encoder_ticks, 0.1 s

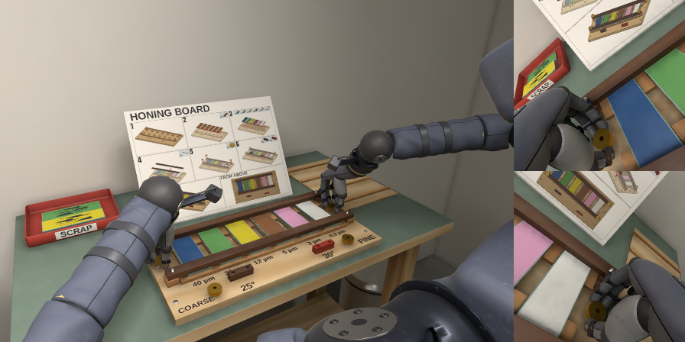R joints 104 41 -107 104 63 -62 69, 596 -147 18, 0 0 -100, 100 6 0, 20, tips 14 28 124, 21 62 126, 4 63 125, -12 55 122, -27 57 110. L joints 61 60 -52 109 53 -80 46, 570 302 16, 0 0 -100, -100 -6 0, 20, tips 15 -28 124, 21 -64 125, 4 -62 125, -13 -58 122, -28 -60 109. Torso joints 577. Base. Camera -68 403 496, 82 -41 -41, -44 -90 1
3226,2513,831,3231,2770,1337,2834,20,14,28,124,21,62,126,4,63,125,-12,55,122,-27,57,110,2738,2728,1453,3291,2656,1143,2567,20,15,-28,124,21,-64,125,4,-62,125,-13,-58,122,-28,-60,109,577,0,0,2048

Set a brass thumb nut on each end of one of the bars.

3258,2514,833,3220,2814,1341,2786,5,16,40,121,20,53,123,4,60,124,-12,55,122,-27,57,110,2759,2724,1460,3288,2670,1121,2560,5,15,-37,122,20,-58,124,5,-58,124,-13,-57,122,-28,-60,109,576,0,0,2048
